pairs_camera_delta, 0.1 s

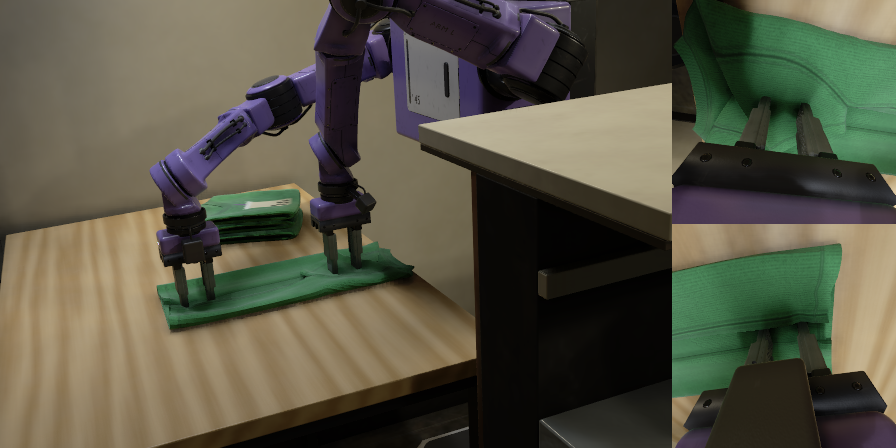R -233 123 1294, 8 94 32, -93 19 -31, 33. L 15 70 1376, 8 95 32, -93 18 -31, 34. Base. Camera 526, -8 -94 -32

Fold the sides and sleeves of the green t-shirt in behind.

R: position x=+1 y=+2 z=+0 rotation rx=-0.1 ry=+0.1 rz=-0.2 grip=+1 | L: position x=-1 y=+1 z=+0 rotation rx=+0.1 ry=+0.0 rz=+0.0 | base forward=+0 left=+0 turn_left=+0.0
